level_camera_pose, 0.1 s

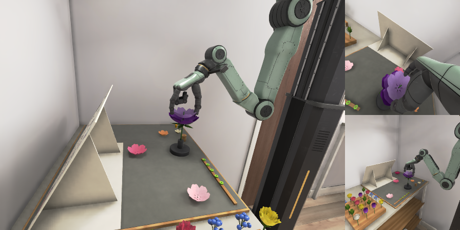R 67 191 663, 3 100 -8, -97 1 -26, 56, tips 20 5 148, 19 109 149, 8 52 83, -13 50 74. Base. Camera 391, 3 31 95, 100 -9 0
R517548416503600492403501474056t500500500i500500500m500500500r500500500 B500500500

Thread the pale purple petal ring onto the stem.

R517549416503600492403501474053
